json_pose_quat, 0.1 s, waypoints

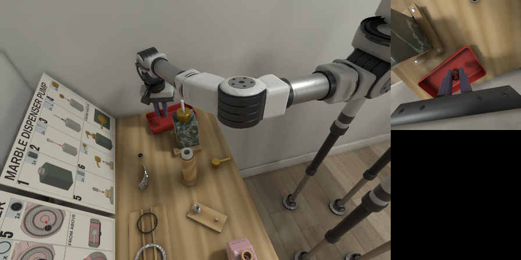R 822 -87 73, -1 0 -100, 100 9 -1, 16. Base. Camera 604 512 644, 11 -67 -74, -99 -10 -6
{"arm": {"position": [0.822, -0.087, 0.073], "rotation": [0.005, -0.675, -0.737, 0.003], "gripper": 0.016}, "base": [0.000, 0.000, 0.000]}

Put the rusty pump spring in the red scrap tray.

{"arm": {"position": [0.822, -0.086, 0.033], "gripper": 0.011}, "base": [0.000, 0.000, 0.001]}
